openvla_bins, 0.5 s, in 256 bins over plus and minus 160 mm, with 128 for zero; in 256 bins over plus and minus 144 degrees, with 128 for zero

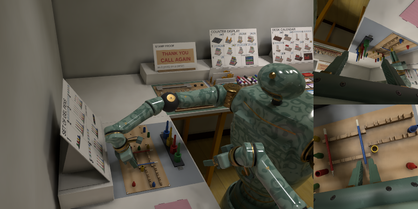R -104 275 1208, 36 73 59, 27 52 -81, 15. L 229 214 1015, -37 26 89, -88 22 -43, 80. Base. Camera 901, 5 -85 -53

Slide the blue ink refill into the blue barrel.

128 132 130 128 128 128 34 128 128 128 128 128 128 185 128 128 128
